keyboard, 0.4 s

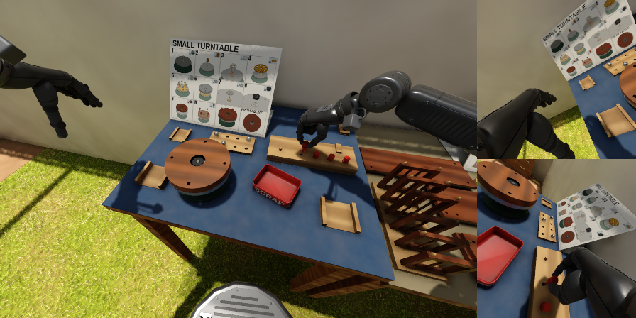R 202 378 389, 0 100 0, -76 0 65, 3, tips 15 34 124, 16 59 125, 7 45 63, -10 42 56, -22 41 51. L -377 243 346, 0 100 0, -10 0 -100, 96, tips 15 12 123, 21 -106 124, 4 -106 125, -13 -107 122, -28 -104 102. Base. Head 6 40. Camera 464, -1 76 65, 100 1 0

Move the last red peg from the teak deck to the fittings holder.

R> f9 w1 x3
